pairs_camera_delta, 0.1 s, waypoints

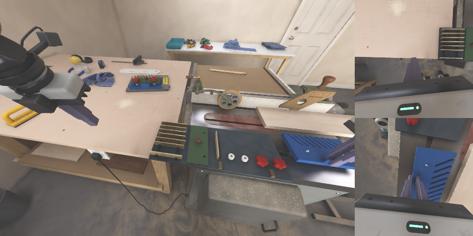R 554 151 422, 0 72 70, 16 -69 71, 13. L -260 9 364, 0 47 88, 100 -1 0, 0. Base. Head 0 44. Camera 1372, 0 -72 -69

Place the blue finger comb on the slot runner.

R: position x=-1 y=+13 z=+13 rotation rx=-0.1 ry=+0.1 rz=+0.2 grip=-13 | L: position x=-1 y=+0 z=+0 rotation rx=-0.1 ry=-0.3 rz=+0.0 grip=+1 | base forward=+0 left=+0 turn_left=+0.0 | head pan=+0.9 tilt=-0.2
